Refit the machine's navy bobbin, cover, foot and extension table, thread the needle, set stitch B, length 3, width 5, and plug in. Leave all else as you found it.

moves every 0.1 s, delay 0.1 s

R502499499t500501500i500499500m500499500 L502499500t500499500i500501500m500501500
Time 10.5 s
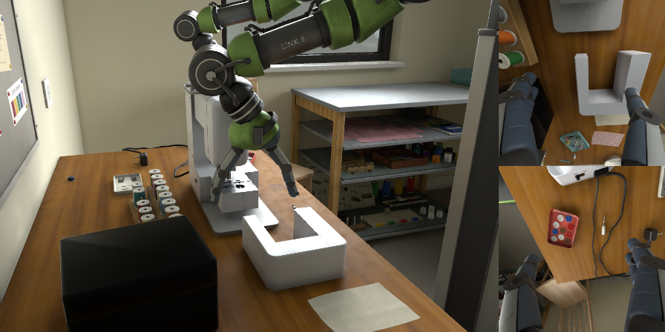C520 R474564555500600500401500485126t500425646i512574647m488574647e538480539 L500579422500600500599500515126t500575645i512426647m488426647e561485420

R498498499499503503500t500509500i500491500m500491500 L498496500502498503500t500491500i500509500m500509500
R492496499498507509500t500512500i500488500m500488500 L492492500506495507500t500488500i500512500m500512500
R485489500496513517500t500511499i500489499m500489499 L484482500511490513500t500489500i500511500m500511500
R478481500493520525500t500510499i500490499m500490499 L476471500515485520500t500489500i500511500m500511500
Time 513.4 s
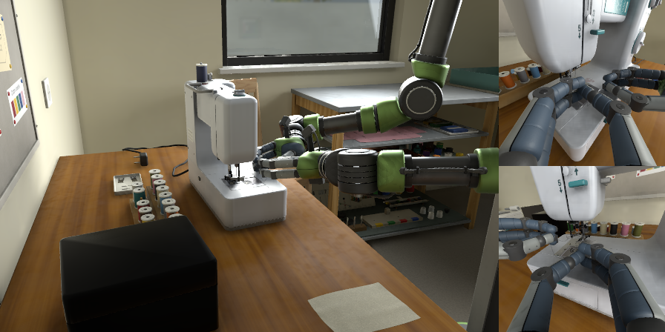C520 R505586482430512429429500570000t500495645i512504646m488504646e609551509 L507582464413519545547507588000t500503644i512496646m488496646e629551399

hold
hold
hold
hold
hold
L501500500
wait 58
R506499501 L503496501500498500500
R512499503499501501500t500500499i500500499m500500499 L505493503501497500500
R516499504498501502500t500495500i500505500m500505500 L508491505502496500500
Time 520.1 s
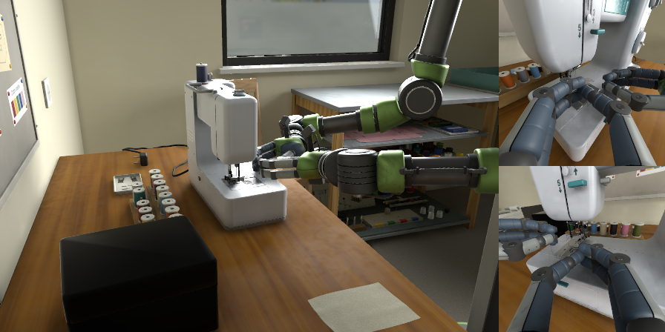C520 R505586482430512429429500570000t500495645i512504646m488504646e608551509 L507582464413519545547507588000t500503644i512496646m488496646e629551399

R518498505498502503500 L509490506502496501500
R518498505498502503500t500490501i500510501m500510501 L508490506502495501500
R519498505498503502500 L508490506502495501500
R520498500497503503500 L507490506502496500500
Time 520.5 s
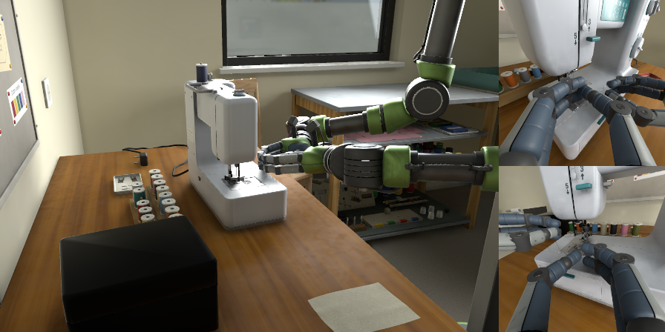C520 R510586483429509430430500571002t500489645i512509646m488509646e613551507 L509579466411518541543505590000t500503644i512496646m488496646e632551398

R522499495497504503500 L507491505502497500500
R523500491497504504500 L507491505502497500500
R522500488497504503500 L507492504502497500500
R517500487497503503500 L507492504502497500500
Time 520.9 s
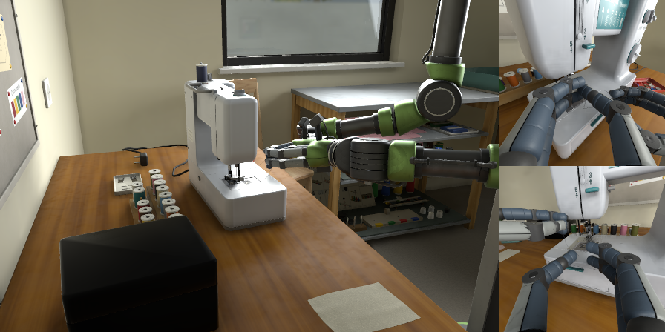C520 R516586483426505433433500574013t500484645i512514647m488514647e620551505 L511576468409517538539503592000t500503644i512496646m488496646e634551397

R511499486498503502500 L506492504502497499500
R506500486 L506492504
R503500486 L505492504502498499500
R502500486499501501500 L504493503501498500500
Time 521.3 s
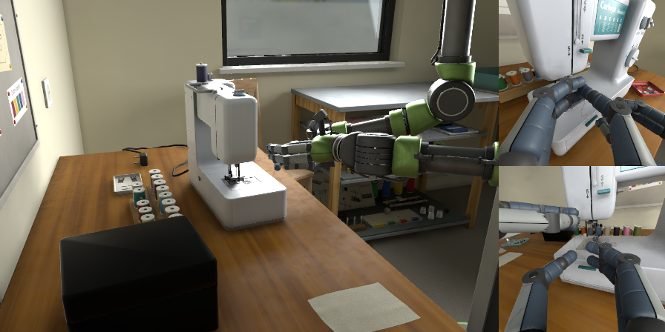C520 R520586479424501435435500576013t500484645i512514647m488514647e626551503 L513574469408517535536501593000t500503644i512496646m488496646e635551396

R502499487
R502499490
L502499500
hold
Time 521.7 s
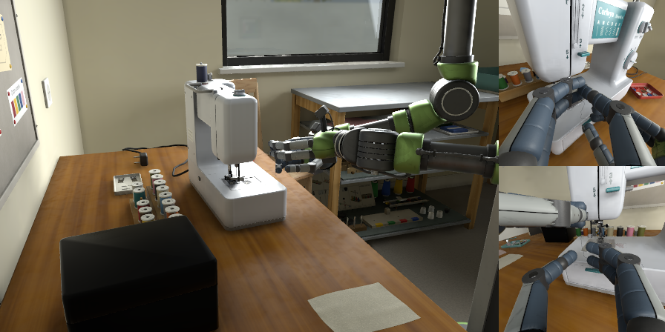C520 R520586475423500436436500577013t500484645i512514647m488514647e628551503 L514573470407517534534500594000t500503644i512496646m488496646e636551396

hold
hold
hold
hold
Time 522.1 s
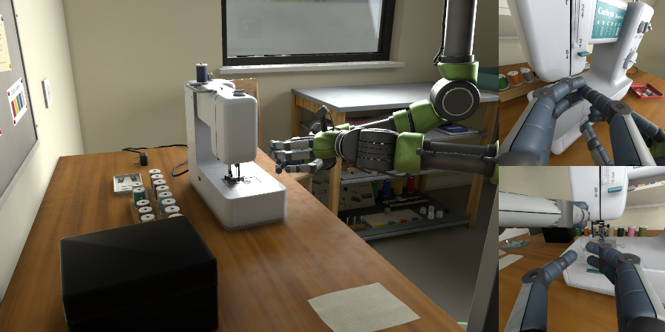C520 R520586474423500436436500577013t500484645i512514647m488514647e628551503 L514573470407517534534500594000t500503644i512496646m488496646e636551396

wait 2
R501500500 L501499500
R499500500 L501497500
R498501499 L501496500
R495501498 L501494500
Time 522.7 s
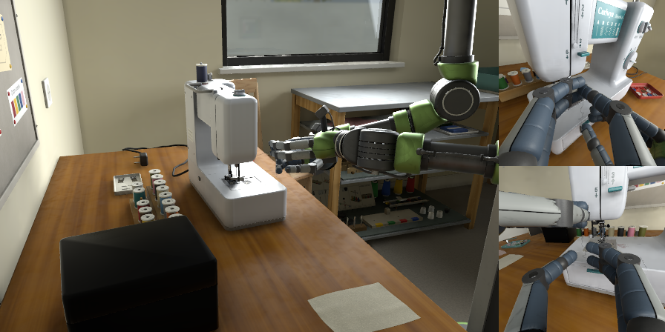C520 R520586474423500436436500577013t500484645i512514647m488514647e628551503 L514573470407517534534500594000t500503644i512496646m488496646e636551396

R494502496 L501494500
R492501495 L501495500501501500500
R492501494
R493500495
